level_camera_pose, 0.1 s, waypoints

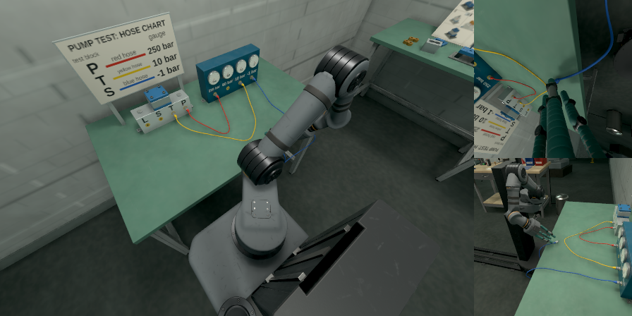R 157 663 567, -62 73 30, 66 69 -31, 34. Base. Camera 1518, 0 83 56, 100 0 0
R539666392438573530566569469034 B500500500

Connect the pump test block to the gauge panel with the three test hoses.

R535672393439573530566568469034
